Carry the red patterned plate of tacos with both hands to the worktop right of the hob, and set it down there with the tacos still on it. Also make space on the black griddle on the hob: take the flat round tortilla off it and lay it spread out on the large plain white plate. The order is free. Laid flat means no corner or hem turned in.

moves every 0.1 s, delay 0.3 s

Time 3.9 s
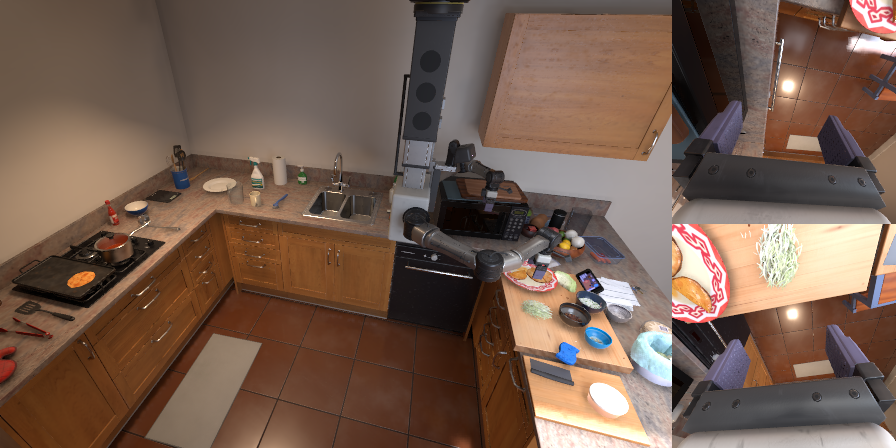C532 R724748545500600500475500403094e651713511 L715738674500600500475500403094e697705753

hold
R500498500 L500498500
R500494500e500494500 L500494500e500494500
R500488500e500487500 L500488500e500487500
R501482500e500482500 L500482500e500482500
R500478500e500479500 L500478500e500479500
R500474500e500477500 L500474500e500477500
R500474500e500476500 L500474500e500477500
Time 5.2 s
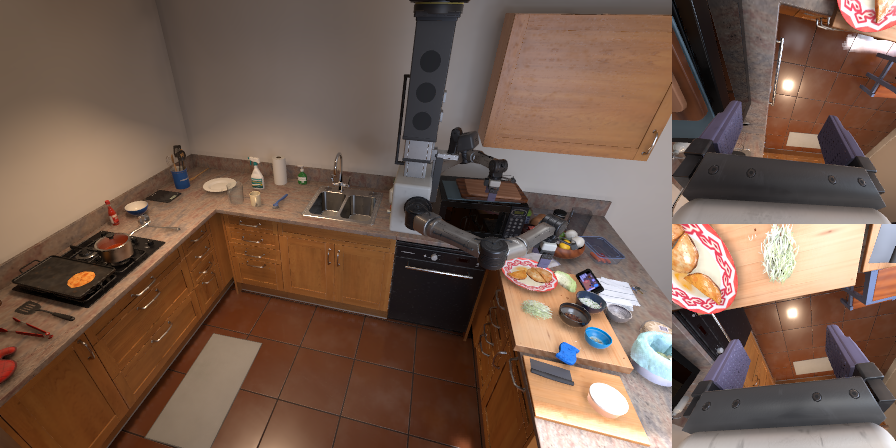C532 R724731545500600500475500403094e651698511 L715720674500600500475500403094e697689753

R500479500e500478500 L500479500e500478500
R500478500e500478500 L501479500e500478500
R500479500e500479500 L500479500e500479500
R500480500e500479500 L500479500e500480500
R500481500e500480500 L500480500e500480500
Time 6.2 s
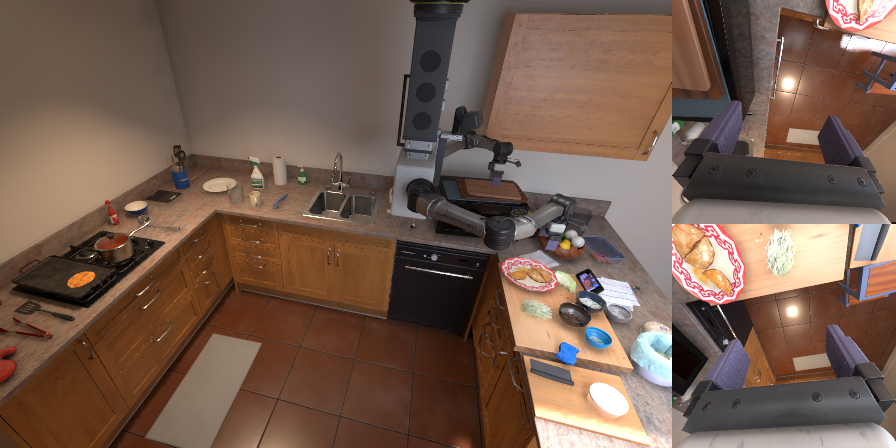C532 R725707545500600500475500403094e651674511 L715697674500600500475500403094e697666753

hold
hold
hold
R500499500 L500499500
B503500497
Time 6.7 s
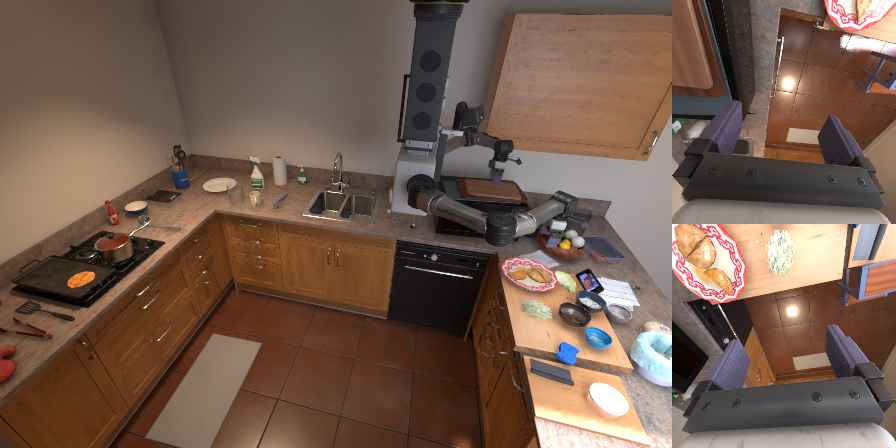C532 R724705545500600500475500403094e651670511 L715695674500600500475500403094e697662753

B509500488
B519500476
B529501464
B538502453
B546503444
B552506437
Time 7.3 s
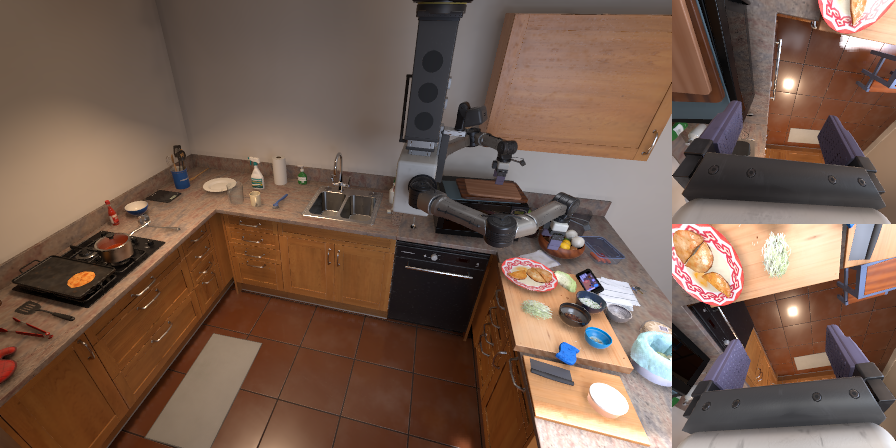C532 R724705540500600500471500404094e650670508 L720695669500600500471500404094e705661748

B557509431
B560512426
B562517424
B561521424
B558523425
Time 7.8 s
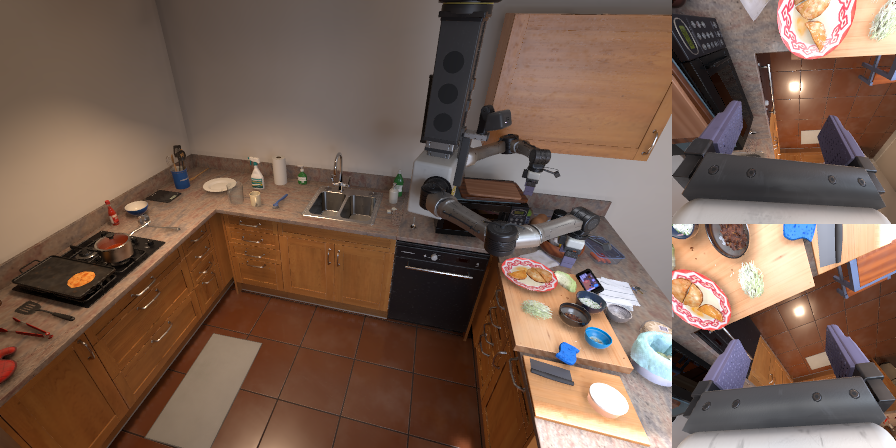C532 R724705509500600500451500413094e645670495 L748695636500600500451500413094e751661717

B553524429
B547525435
B540525442
B533523450
B526519460
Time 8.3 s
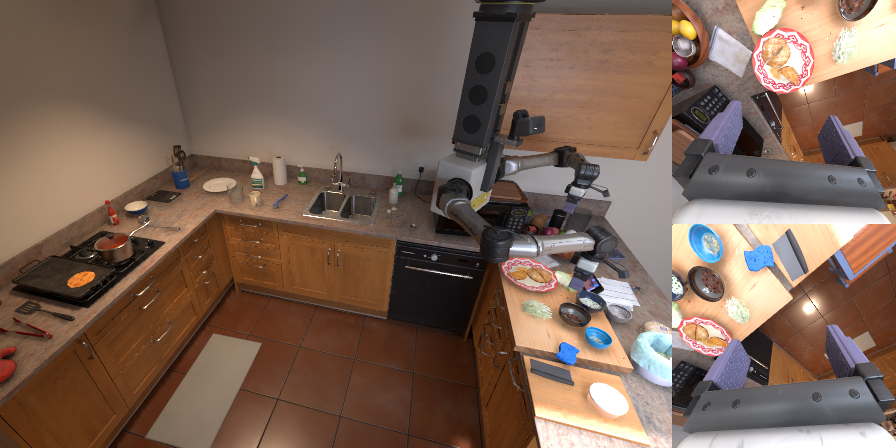C532 R718705478500600500428500431094e637670487 L777695592500600500428500431094e802661669

B518514471
B510509483
hold
hold
hold
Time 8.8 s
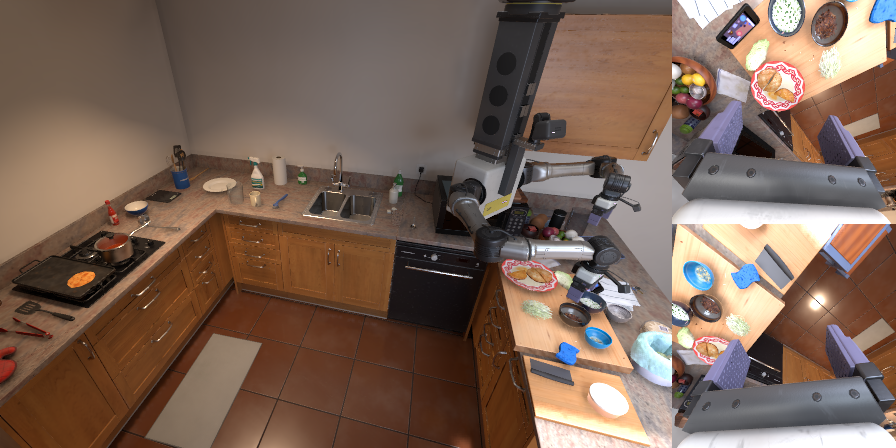C532 R710705465500600500417500444094e633670488 L789694568500600500417500444094e827661639

hold
hold
hold
L500502499
L501507498499498502500
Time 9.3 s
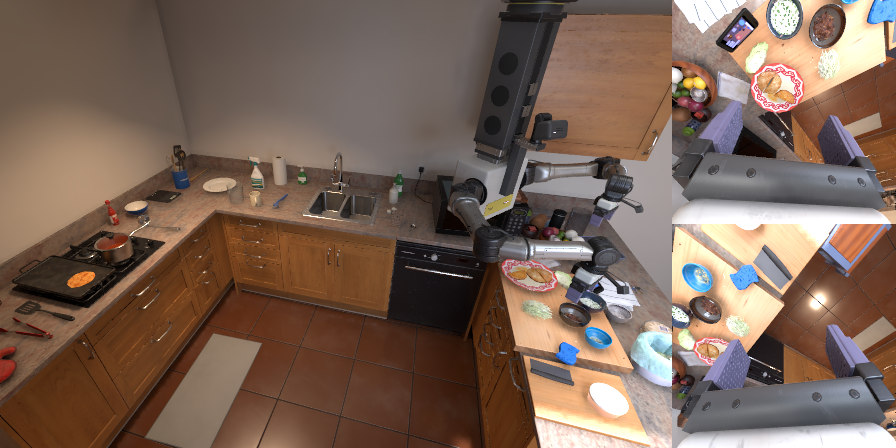C532 R710705464500600500417500445094e632670488 L789695566500600500416500445094e828661637

L502514496497497504500
L503520494495496504500
L504527493494494505500
L505532493493493507500
L507537494492492508500
L508542494491491508500
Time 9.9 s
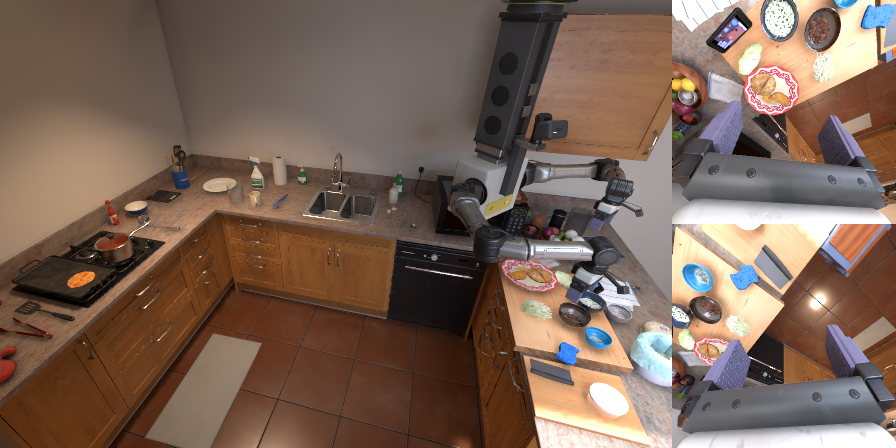C532 R710705464500600500417500445094e633670488 L790700565496600496419494442094e829665639

L508547496491490508500
L509550500490490507500
L510552505489489507500
L510553510489489507500
L509553515488490506500
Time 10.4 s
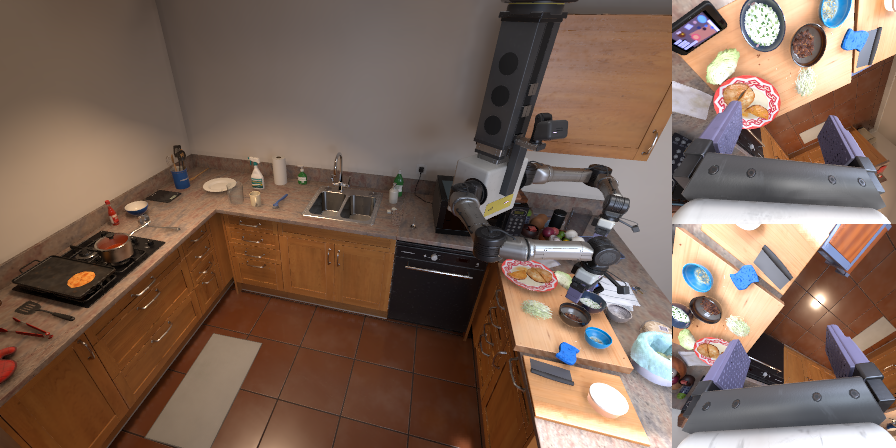C532 R710705464500600500417500445094e633670488 L794722561484596479432474432094e830677648

L507552522488490506500
L505550529489491505500
L503546534489492504500
L500541540489493504500
L497536545490495504500
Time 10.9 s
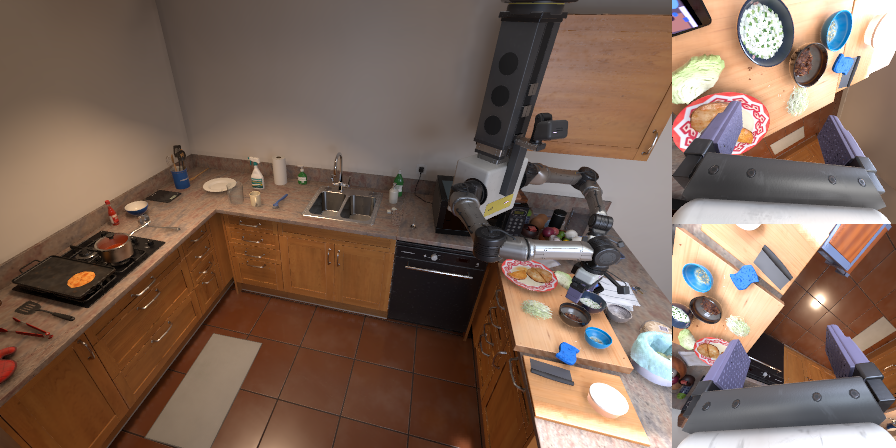C532 R710705464500600500417500445094e632670488 L799751568479587456450451428094e827688665

L494530548491496504500
L491523550491497504500
L488517551492499505500
L486511550492500505500
L484505548493500505500
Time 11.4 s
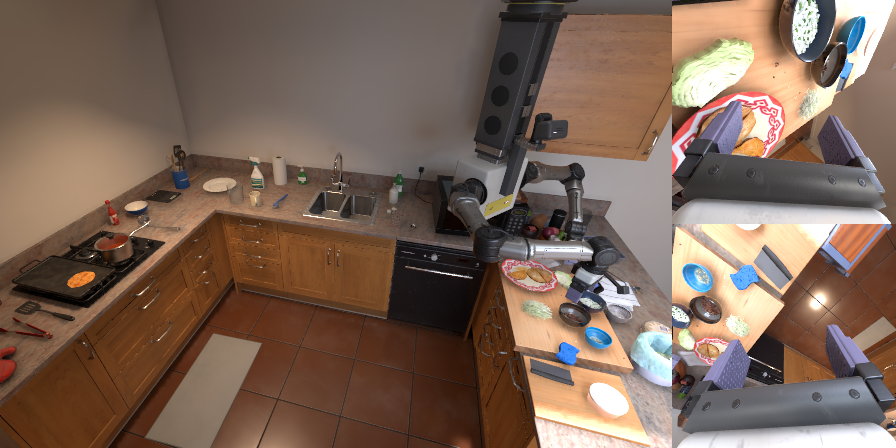C532 R710705464500600500417500445094e632670488 L798773590479575437463434434094e821689683

L483501547494501506500
L483497543495502506500
L484495538496502506500
L485493533496502505500
L487493528497502505500
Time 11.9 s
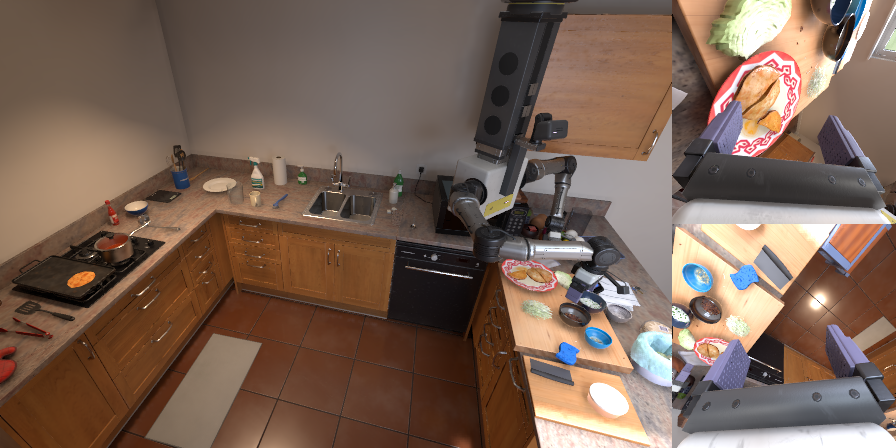C532 R710705464500600500417500445094e632670488 L789778618472563427470422445094e816681695

L490493522497502504500
L492495516498501503500
Re500500501 L495497511499500502500e501495499
L498498505
hold
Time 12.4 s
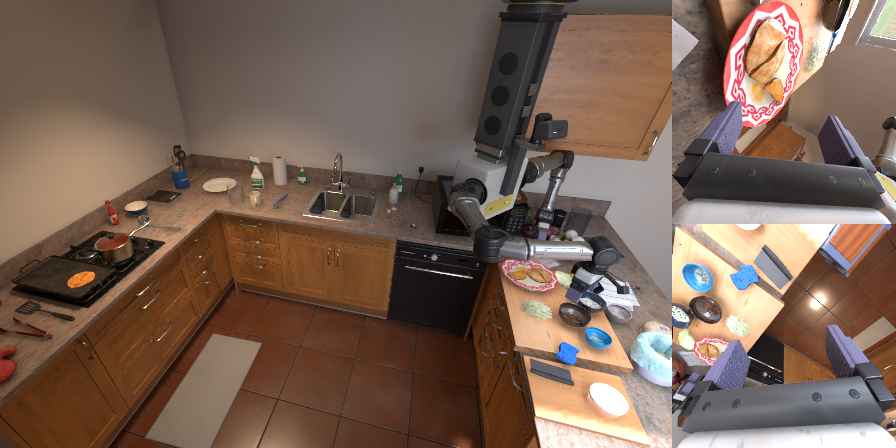C532 R710705464500600500417500445094e632670488 L782774635464554424475416452094e813674700

hold
hold
R502503507501500499497 L500501500
R504508516503499497491 L500502500500500500493
R508514528505498494500 L500504500
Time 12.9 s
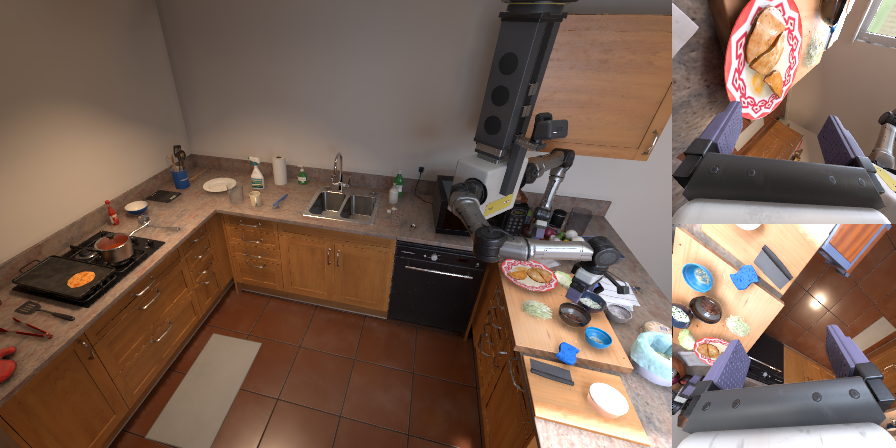C532 R710705464500600500417500445094e633670488 L780773638463553423477415452094e813673700

R511519538507497492483 L500505501500500500488
R513522545508497491500 L500505501
R513522548508497491490 L500505501500501500490
R514523549508497490500 L500506500
R514523548509497490493 L500506500500500500495
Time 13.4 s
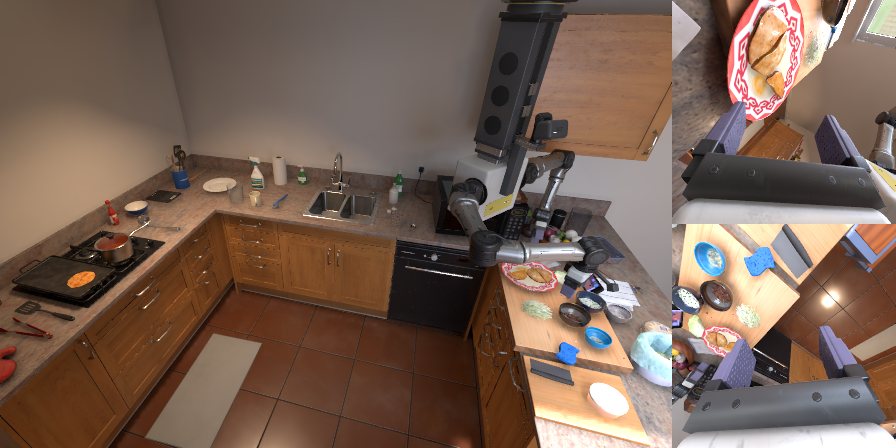C532 R714712478509599509419513443077e630675488 L780775638463553423477415452082e813674699

R513523548509497490500 L501506501
R513523549509497490492 L501506501500500500494
R514523549509497490500e502521503 L500506501
R514522548508497490492 L500506500500500500495
R514522548508497490500 L500506500
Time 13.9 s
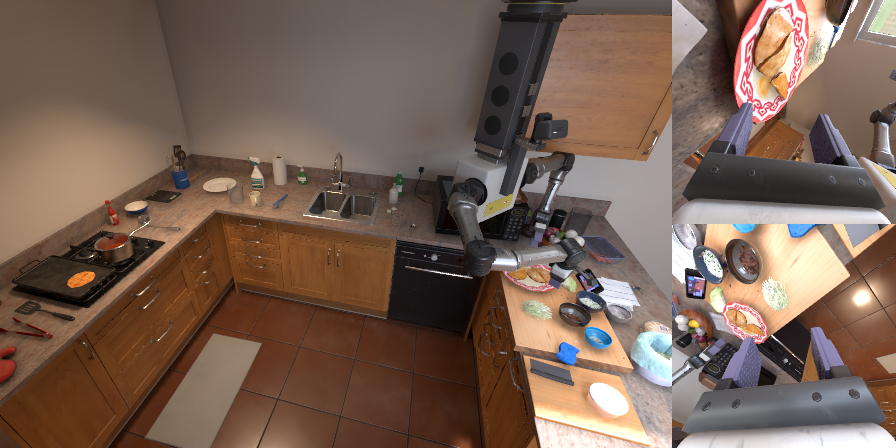C532 R721725505526593525427536442058e628686489 L781778638463553424477415453067e814677698

R514522549509497490493 L500506501500500500494
R513523549509496490500 L500506501
R513523548508496490493 L500506501501500500495
R513524546508497491500 L501506501
R512526544508497491497 L501506500500500500495
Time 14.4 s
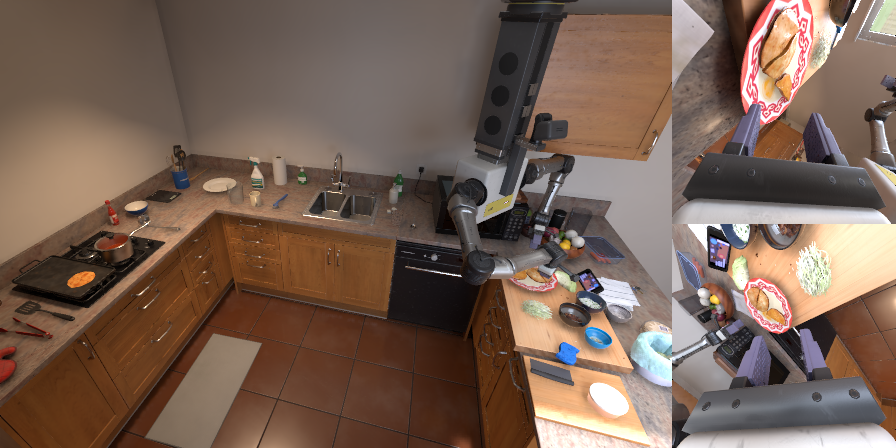C532 R728737532540582541439557446039e630700492 L781781639463553424477415453054e814680698

R510531539507498492500 L500506500
R508538533506498493500 L500506501500500500494
R507543528505498494500e505530518 L500506501
R507546525504499495500 L500506500500500500495
R506547523504499495500 L500506500
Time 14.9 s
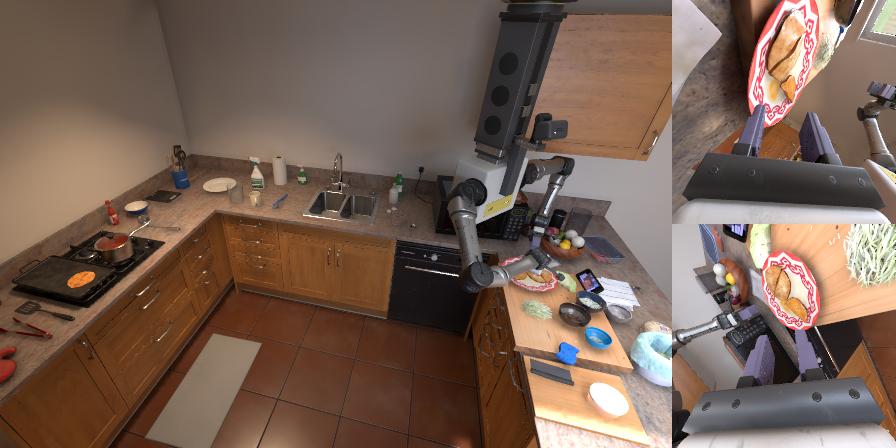C532 R734752556550568554452574452029e636718499 L781785639463553424477415452040e815683697

R506547524504498495497 L500506501500500500495
R506544523504499496500 L501505501
R505541521503499496500 L501505500
R504530515502499497500 L500504500
R502519509502500498500
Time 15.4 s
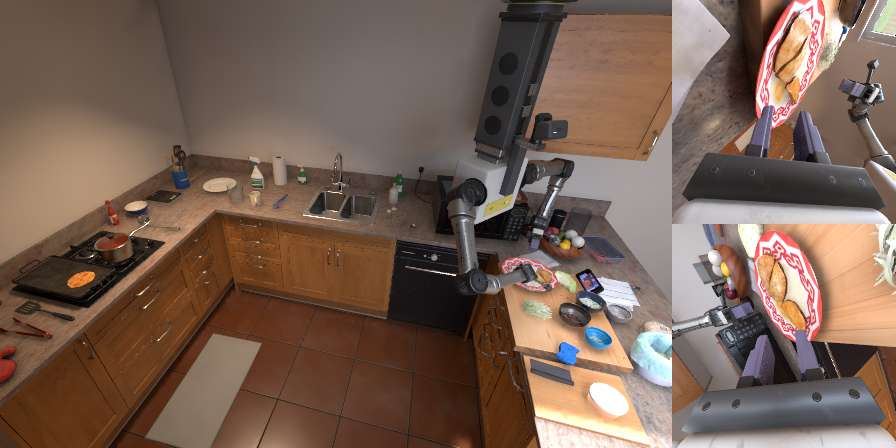C532 R738778570554557562462582457029e638734510 L781788639463553424477415452028e815686696

R501509504501500499500 L500501500
L500501500500500500497
hold
hold
R500500500
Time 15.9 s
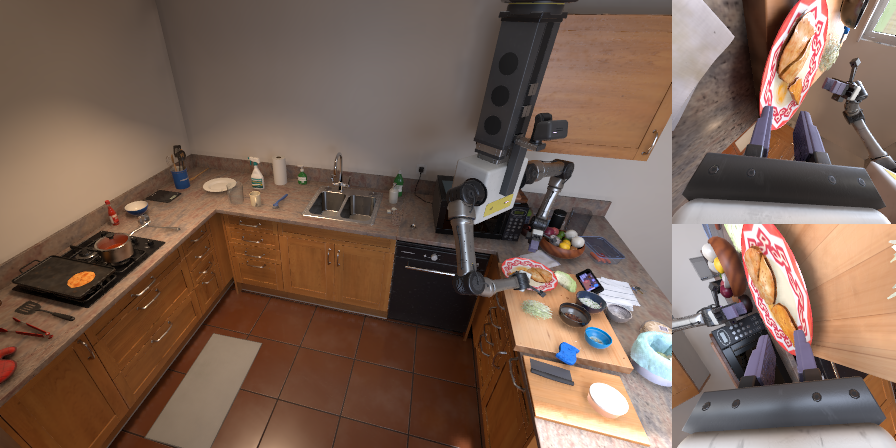C532 R739790576556553564465585460026e640743518 L781790639463553424477415452028e815688695

hold
hold
R499506500 L499506500
R499513500500500500496 L498513499500500500497
R498521500 L496520498
R499524501 L495524496500499500500
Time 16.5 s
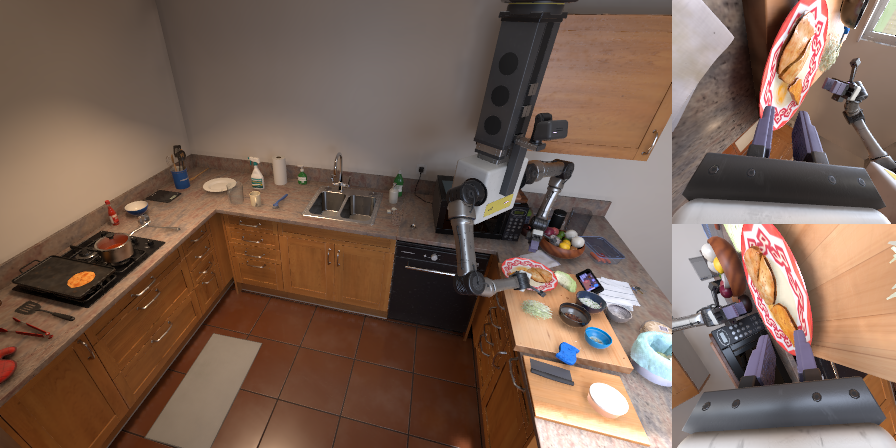C532 R739790576555553564465585460026e640743518 L781790639463553424477415452025e815688695

R502522503 L495522494
R504517505 L495516493
R507510507 L496510491
R508506509 L495507490
R508504509 L495504489
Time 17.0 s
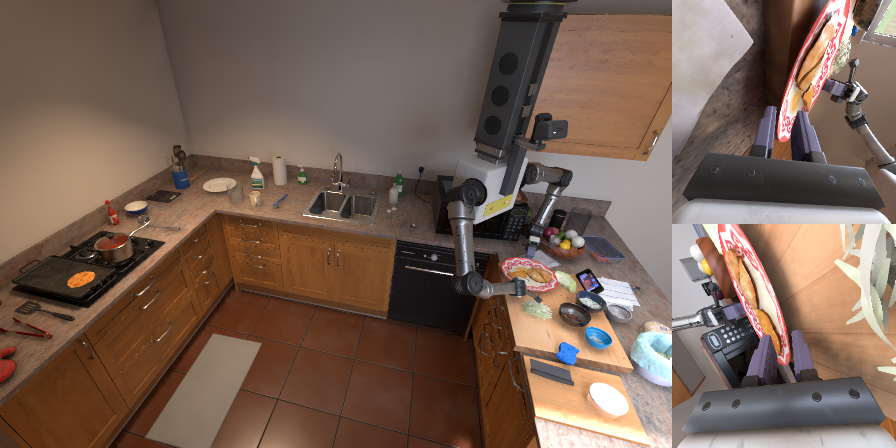C532 R739801577555553564465585460022e641747523 L779801637463553423477415453022e815698691

R507503509 L495502490
R506502507 L496501492
R505501504 L497501494
R503501503
L500500500
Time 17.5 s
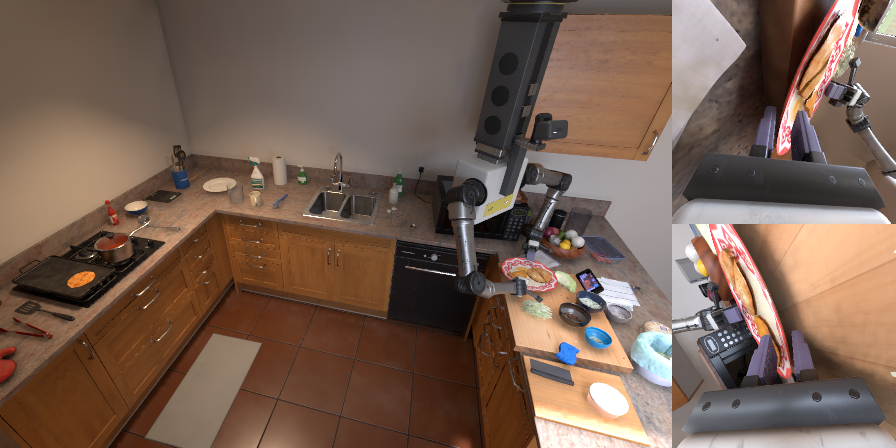C532 R743804582555553564465585460022e646749527 L776804632463553424477415452022e814703689

hold
R501501502500500500478 L500500500500500500478
hold
hold
hold
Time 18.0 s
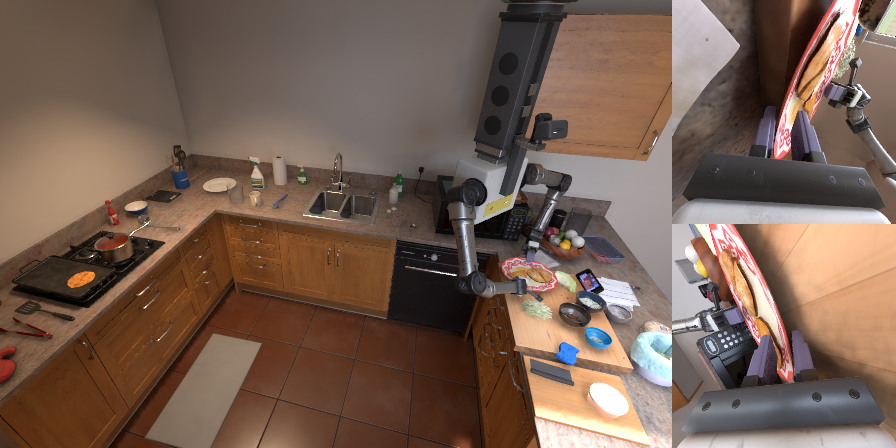C532 R744804582555553564465585460022e647750527 L776804630463553424477415452022e814704689

hold
hold
R502497501
hold
hold
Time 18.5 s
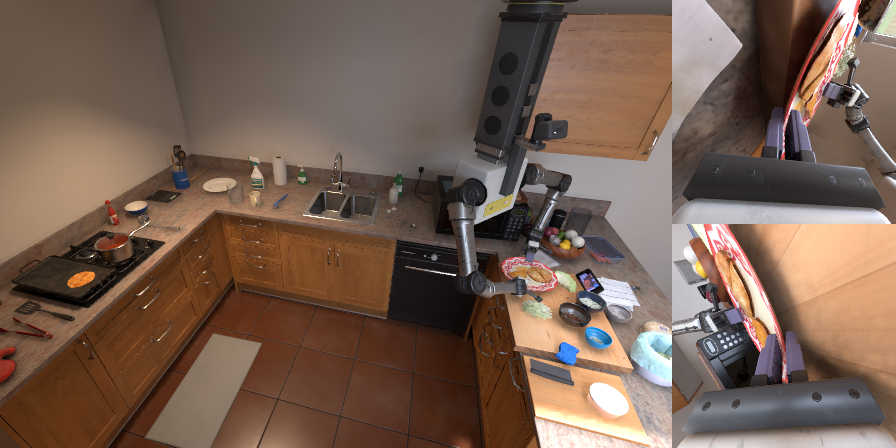C532 R744804583555553564465585460009e647750527 L776804631463552423478415453007e814704689

hold
R502497501 L499497498
R502494501 L499494498
R502489501 L500489498
R502484501 L500485498
